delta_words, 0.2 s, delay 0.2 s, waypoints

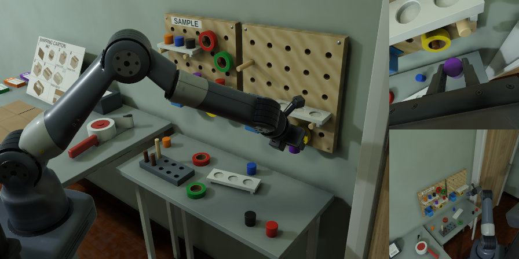R 234 585 936, 47 71 53, 73 1 -68, 31. Camera 793, -4 48 87, 100 8 0

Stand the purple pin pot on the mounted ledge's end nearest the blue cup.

R left 30 up 90 away 20 tipright 1 close 31
